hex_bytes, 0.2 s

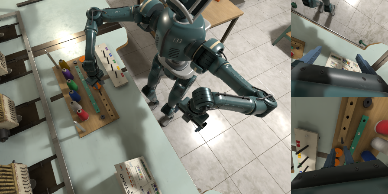R -286 935 561, 0 100 0, -54 0 -84, 26. L 201 683 240, 0 100 0, 68 0 -74, 110. Base. Camera 1068, 2 89 46, 100 -3 0

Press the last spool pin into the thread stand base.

85D86E822800800800C2C800800800800800800000800800800
